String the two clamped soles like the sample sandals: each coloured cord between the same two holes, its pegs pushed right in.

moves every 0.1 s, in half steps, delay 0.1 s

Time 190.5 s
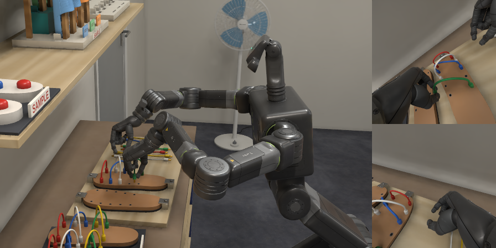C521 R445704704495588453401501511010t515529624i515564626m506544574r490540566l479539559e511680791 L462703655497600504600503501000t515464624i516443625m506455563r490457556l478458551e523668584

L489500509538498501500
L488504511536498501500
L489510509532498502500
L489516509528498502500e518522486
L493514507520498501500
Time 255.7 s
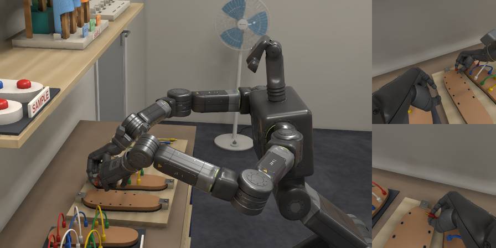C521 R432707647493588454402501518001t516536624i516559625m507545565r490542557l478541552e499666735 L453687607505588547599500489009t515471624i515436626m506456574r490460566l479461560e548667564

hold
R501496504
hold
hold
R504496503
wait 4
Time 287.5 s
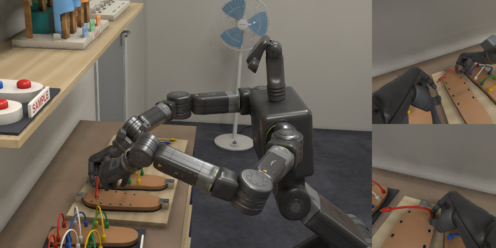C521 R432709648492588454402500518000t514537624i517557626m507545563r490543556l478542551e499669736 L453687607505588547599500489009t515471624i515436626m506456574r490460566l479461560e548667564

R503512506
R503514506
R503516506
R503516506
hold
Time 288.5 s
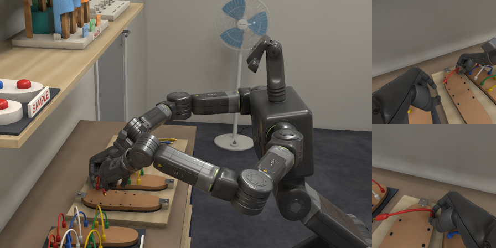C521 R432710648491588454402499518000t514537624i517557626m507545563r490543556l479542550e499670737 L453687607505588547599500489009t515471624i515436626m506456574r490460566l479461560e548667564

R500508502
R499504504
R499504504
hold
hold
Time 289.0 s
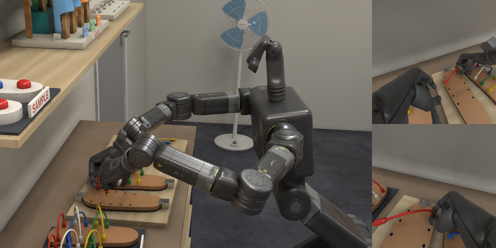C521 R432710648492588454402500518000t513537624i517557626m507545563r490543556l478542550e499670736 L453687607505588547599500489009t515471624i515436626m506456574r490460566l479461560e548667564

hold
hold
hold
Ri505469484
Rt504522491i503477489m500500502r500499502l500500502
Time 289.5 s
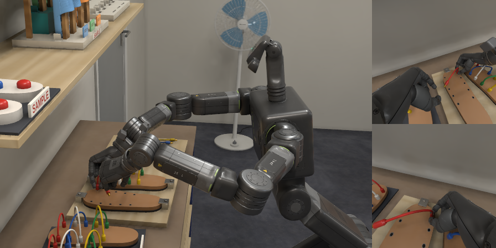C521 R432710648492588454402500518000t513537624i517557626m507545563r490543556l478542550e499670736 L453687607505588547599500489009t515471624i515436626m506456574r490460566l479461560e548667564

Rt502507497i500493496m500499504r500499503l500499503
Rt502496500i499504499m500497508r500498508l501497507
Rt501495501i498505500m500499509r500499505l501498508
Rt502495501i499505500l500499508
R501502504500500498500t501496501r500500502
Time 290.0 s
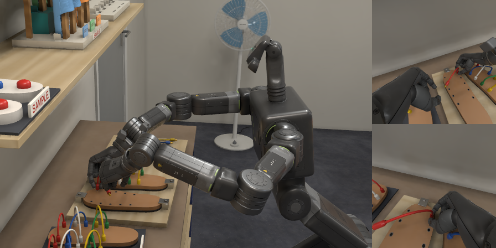C521 R432710648492588454402500518003t514534624i516560625m507543571r490541562l479539556e499670736 L453687607505588547599500489009t515471624i515436626m506456574r490460566l479461560e548667564

R502496502508500497500t500499500i499501500m499500502r500500502l499500504
R500490498514500498500r500500502l499500504
R501484496518500498500i500499500r500500502
R500480498521500497500r500499501
R502478498523500497500
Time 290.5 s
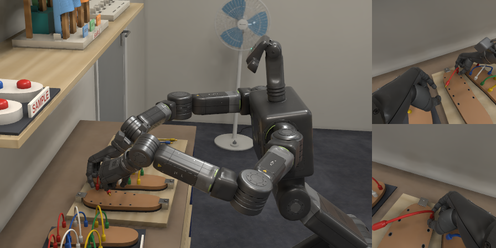C521 R432710648494593463402500518007t515531624i515563625m506543574r490541565l478539562e500667731 L453687607505588547599500489009t515471624i515436626m506456574r490460566l479461560e548667564

R503480496521500497500l500500499
R502488498512500498500l501500498
R502494500
Rl501500498
hold
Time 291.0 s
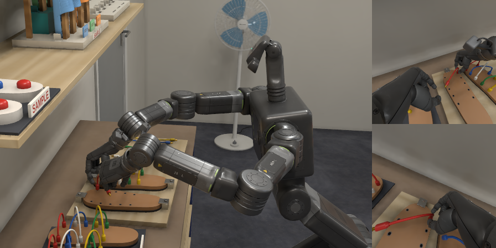C521 R432706647496597476402501518007t515531624i516562625m506543574r490540566l479539561e503663722 L453687607505588547599500489009t515471624i515436626m506456574r490460566l479461560e548667564

Rt500503500i500498500
R504498503t500505500i500496500
R506498503t500505500i500496500
Rt500505500i500496500
Rt500504500i501496500
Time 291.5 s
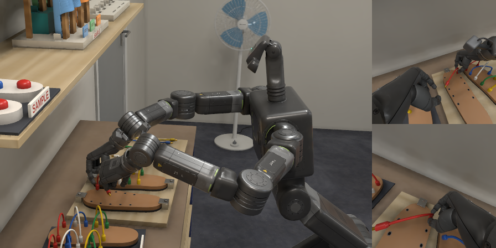C521 R432706648496597476402501518001t515535624i516559625m506543575r490540566l479539560e503663722 L453687607505588547599500489009t515471624i515436626m506456574r490460566l479461560e548667564

Rt500504500i501496500
Rt500505500i501495500
Rt500505500i500495500
Rt500507499i501494499
R503508504t500508499i501493498
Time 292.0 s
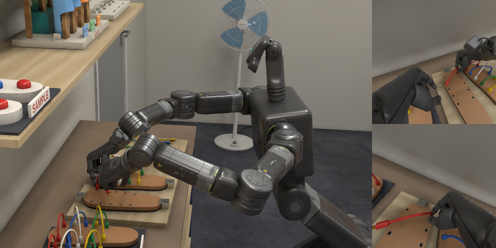C521 R432706648496597476402501518000t515538625i516555626m506543575r490540566l479539560e503663722 L453687607505588547599500489009t515471624i515436626m506456574r490460566l479461560e548667564

R503516506t500509497i501492497
R503522508t501515495i502485495m501500497r500500498l500501498
R501530506t500510496i501488496r500500497l500500498e500508498
R499532504l500500498e501508492
R499534504m500500498r500501498l500500498e501514490
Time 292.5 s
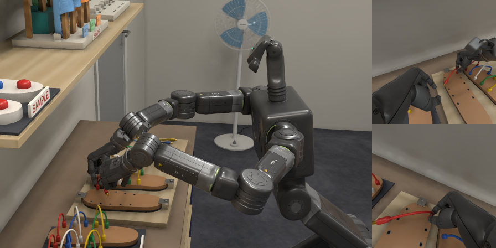C521 R432707648495597475402500518000t515539626i516554626m506543572r490540564l479539558e502663723 L453687607505588547599501489009t515471624i515436626m506456574r490460566l479461560e548667564

R501528504i502489497
R505526507
R507526507
hold
R508526503
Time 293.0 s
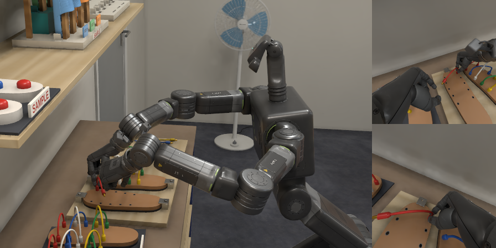C521 R432708648495597475402499518000t516538625i517554626m506543570r490541562l479539556e502664724 L453687607505588547599500489009t515471624i515436626m506456574r490460566l479461560e548667564

R510526501
R508526499
R504526499
R504526501
R502524502
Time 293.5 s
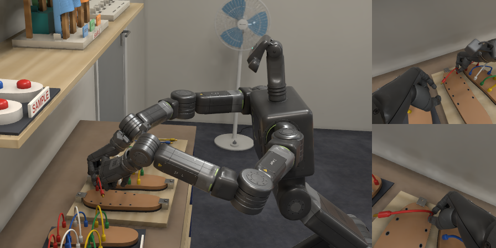C521 R432708648495597475402499518000t516539625i517554626m506543570r490541562l479539556e502664723 L453687607505588547599500489009t515471624i515436626m506456574r490460566l479461560e548667564

R502514502
R504504503
R504504501
hold
R506504503
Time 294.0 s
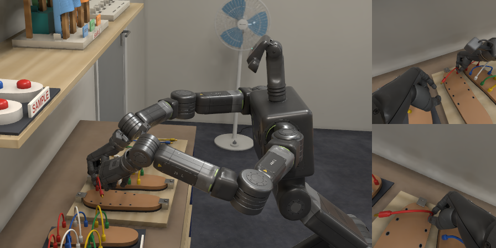C521 R432708648496597475402501518000t516538625i517554626m506543570r490541562l479539556e502663723 L453687607505588547599500489009t515471624i515436626m506456574r490460566l479461560e548667564

hold
hold
hold
hold
Rt500509497i501492497
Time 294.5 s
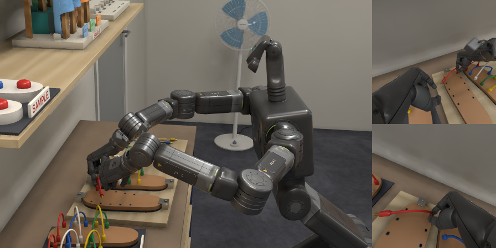C521 R432708648496597476402500518000t516539625i517554626m506543570r490541562l479539556e502663723 L453687607505588547599500489009t515471624i515436626m506456574r490460566l479461560e548667564

Rt500501499i500500499m500500502r500500502l500500501
Rt499493499i499508499m500500503r500499503l500500502
Rt499490500i498509499m500500504
Rt499489500i498509499r500500502l500500502
Rt500495500i499505500
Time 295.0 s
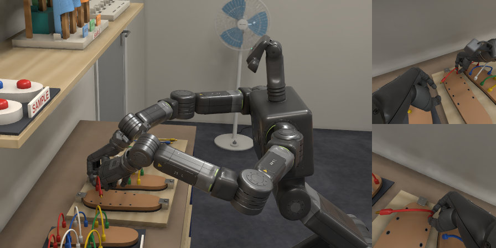C521 R432709648496597476402501518003t515534624i516560625m506543573r490540565l479539558e502664723 L453687607505588547599500489009t515471624i515436626m506456574r490460566l479461560e548667564

hold
hold
R502498502i500499500
hold
hold
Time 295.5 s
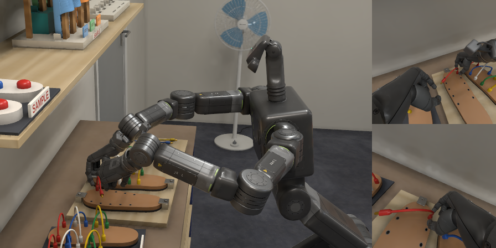C521 R432708648496597476402501518010t515529624i515565625m507543575r490541566l478539559e502664723 L453687607505588547599500489009t515471624i515436626m506456574r490460566l479461560e548667564

R503480504
R505460511
R505446525498500502500
R506448543496498501500
R507456568492498501500
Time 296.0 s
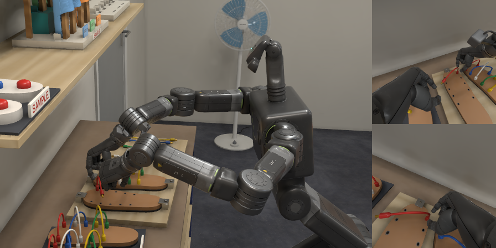C521 R432702650496597475402500518010t515529624i515564625m507543575r490541566l478539559e502661726 L453687607505588547599500489009t515471624i515436626m506456574r490460566l479461560e548667564

R509470586490498501500e484490607
R509476598486496500500e488494619
R511476600486494500500 L502498502498500500500
R510476602486496500500 L499496506490496499500
R511478598488496500500 L496496512480494497500
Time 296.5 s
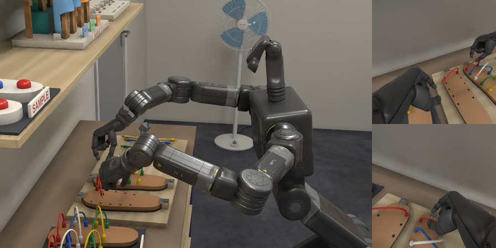C521 R434694671495594466401500515010t515529624i515564625m507543575r490541566l478539559e499658754 L453687607505588547599500489009t515471624i515436626m506456574r490460566l479461560e548667564

R511478600488496502500 L496496518472494498500
R511480598488496500500e527508599 L493496519466492497500
R508480588488496500500e529504585 L491496519464490497500
R507484570490496501500 L491496521464492495500
R505490537 L491496519464492495500
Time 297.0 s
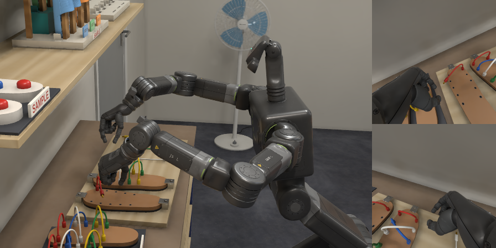C521 R437688696495589455401500512010t515529624i515564625m507543575r490541566l478539559e505661781 L451687610504597524600496496009t515471624i515436626m506456574r490460566l479461560e542663567

R502496514 L489498519462490497500e462470529
L489498519462490497500
L491498519464492497500
L491498521464492497500
L491498521464492497500
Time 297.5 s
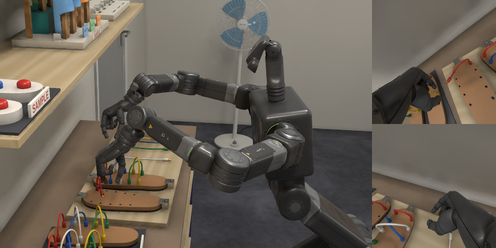C521 R437687700495588453401500511010t515529624i515564625m507543575r490541566l478539559e507661786 L448687613507599491600494506009t515471624i515436626m506456574r490460566l479461560e532656575

L489502523464490497500
L487508522464490497500
L484516528464492495500
L480522532464492495500
L477528533464492497500
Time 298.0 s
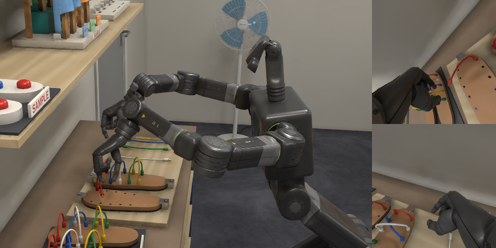C521 R438687700495588453401501511010t515529624i515564625m507543575r490541566l478539559e507661786 L445689618511591461599495516009t515471624i515436626m506456574r490460566l479461560e521652587

L477532533464492497500
L482528530468492498500e460502571
L486522526474494498500
L492508513486496500500
L499504504
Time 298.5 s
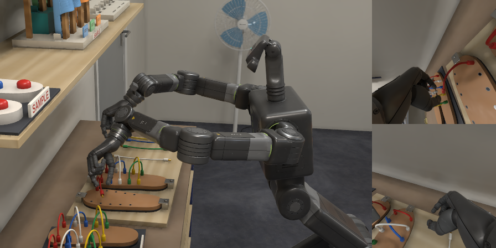C521 R437687701495588453401501511010t515529624i515564625m507543575r490541566l478539559e507661786 L439695625517576437597498524009t515471624i515436626m506456574r490460566l479461560e511653605

hold
L502498498500502500500
L502498500
hold
hold
